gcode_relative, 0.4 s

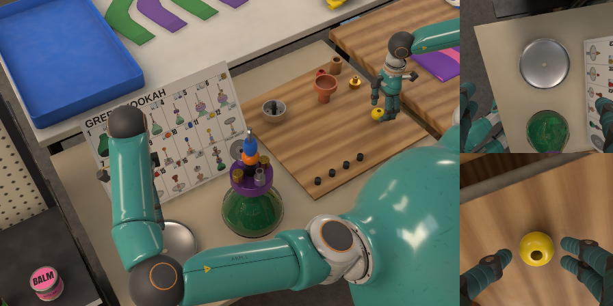R 430 -364 45, 4 10 -99, -92 39 0, 53, tips 0 -36 146, 12 35 146, -12 35 147. L 453 404 274, 1 0 -100, 93 -36 0, 126, tips 0 75 145, 12 -74 147, -12 -74 147. Base. Camera -228 661 1231, 53 -37 -76, -63 -78 -5

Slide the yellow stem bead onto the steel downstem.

T1 G91 G1 X0.1 Y0.3 Z-9.6 A0.0 B0.0 C0.0 S54.3
